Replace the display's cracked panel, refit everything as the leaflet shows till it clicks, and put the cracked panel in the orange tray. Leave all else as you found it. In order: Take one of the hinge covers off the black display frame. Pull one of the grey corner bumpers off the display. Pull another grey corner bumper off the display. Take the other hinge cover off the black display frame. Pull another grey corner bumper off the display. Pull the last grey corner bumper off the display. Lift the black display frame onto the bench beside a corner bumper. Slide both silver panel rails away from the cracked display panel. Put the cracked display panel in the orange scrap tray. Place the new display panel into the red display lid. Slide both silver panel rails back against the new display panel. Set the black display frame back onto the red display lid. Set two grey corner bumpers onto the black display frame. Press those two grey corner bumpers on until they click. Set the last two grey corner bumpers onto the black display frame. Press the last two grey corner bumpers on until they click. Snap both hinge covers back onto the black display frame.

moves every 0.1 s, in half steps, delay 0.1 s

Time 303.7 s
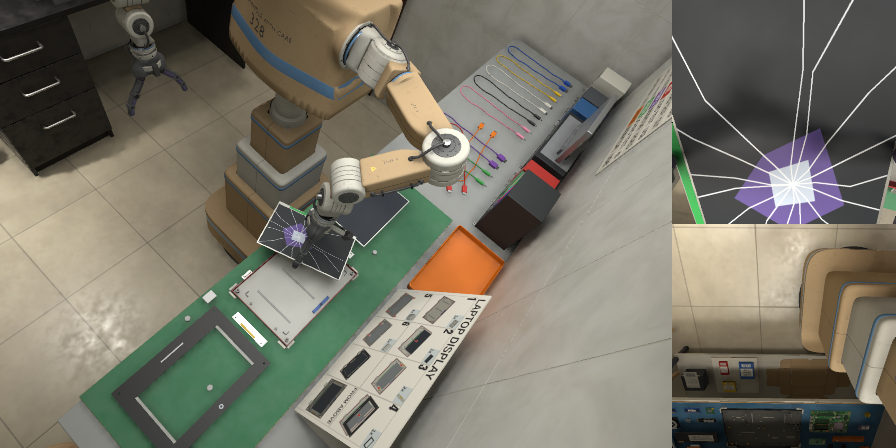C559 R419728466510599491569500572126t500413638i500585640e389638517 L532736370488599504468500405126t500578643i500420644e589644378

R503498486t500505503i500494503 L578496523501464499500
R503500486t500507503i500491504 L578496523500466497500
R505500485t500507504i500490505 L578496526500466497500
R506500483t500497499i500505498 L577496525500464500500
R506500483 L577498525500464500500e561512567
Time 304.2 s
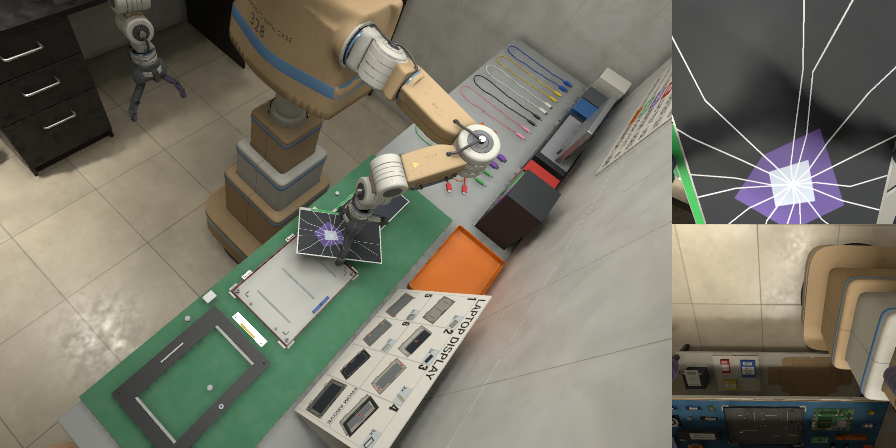C559 R420728462510599491569500573126t500421642i500576644e390639513 L554736376488599500501500400126t500578643i500420644e610651393

R504500483 L577498525501466499500e552496566
R504500483 L578496523500466497500e546492569
R505498485 L577494522499464499500e539486567
R505498482 L578496523500464500500e538474571
R505500482 L578496523500466500500e531472572
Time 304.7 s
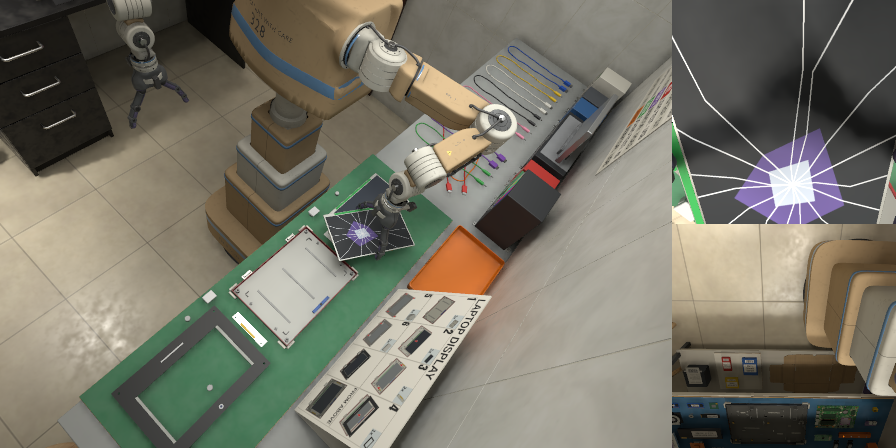C559 R421729456510599491569500572126t500415640i500584640e393639508 L576736382488599496535500406126t500578643i500420644e625652414

R504500483 L577496522499466499500e522486569
R505500485 L580496522500464497500
R505498485 L586496517500464497500
R505498485 L590496504499468499500
R505500485 L593496489497474497500
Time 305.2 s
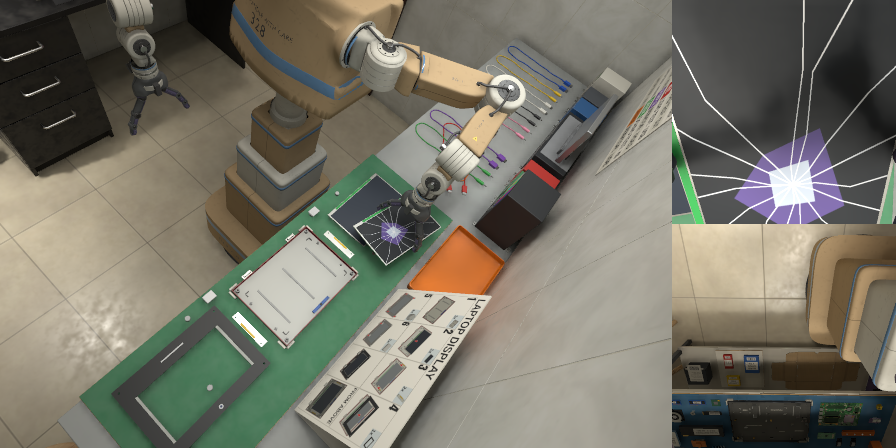C559 R422729451510599491569500573126t500415640i500584640e395639503 L598736387491599492564500423126t500578643i500420644e632647434

R503500486 L591496472496482496500e502498511
R502500487 L587494459495490494500e500504494
R503498489 L580494451493496493500
R503498492 L573494447493498493500
R502498493 L573494444493498493500
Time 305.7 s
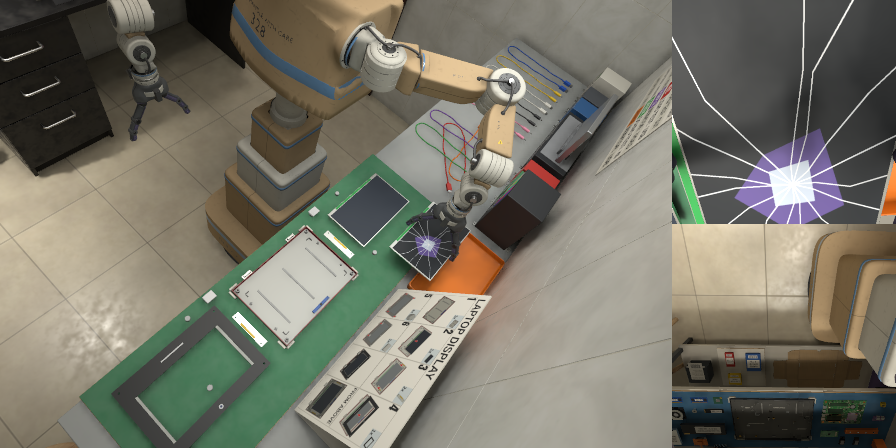C559 R424730446510599491569500572126t500415640i500584640e398640499 L622736378495599488575495433126t500578643i500420644e632646436

R502498493 L571496444495500491500
R502498496500498500500 L572496442495500491500
R503500497 L562500449495500494500
R501498499 L546512464
R501498499 L526518479496500496500
